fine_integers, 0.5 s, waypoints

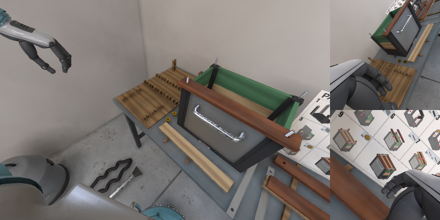R 433 -536 40, 0 0 -100, 88 -47 0, 63, tips 15 8 125, 24 86 125, 7 86 125. L 401 497 341, 0 0 -100, -64 77 0, 22, tips 15 -28 124, 24 -65 125, 6 -65 125. Base. Head 20 49. Camera 171 27 559, 62 23 -75, 35 -94 0
43301,-53596,4032,26931,16168,9,6318,1528,781,12460,2357,8617,12519,658,8582,12500,40058,49725,34079,-10722,29496,-12,2234,1536,-2795,12418,2392,-6527,12544,607,-6530,12498,0,0,0,3531,8502

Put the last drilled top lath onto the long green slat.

43089,-53474,1703,26924,16173,-3,6303,1491,847,12458,2338,8601,12517,655,8600,12503,40036,49745,34052,-10723,29497,-11,2283,1578,-2731,12444,2394,-6517,12544,609,-6549,12477,15,24,-2,3512,8506
